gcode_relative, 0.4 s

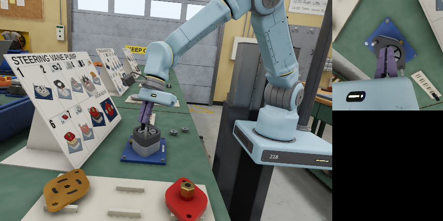R 303 -523 107, 34 -20 -92, -51 -86 -1, 3. Camera 906 -478 312, -96 3 -28, 0 100 9

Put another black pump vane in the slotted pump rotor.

G91 G1 X-0.5 Y-0.3 Z-7.6 A0.0 B0.0 C0.5 S0.0
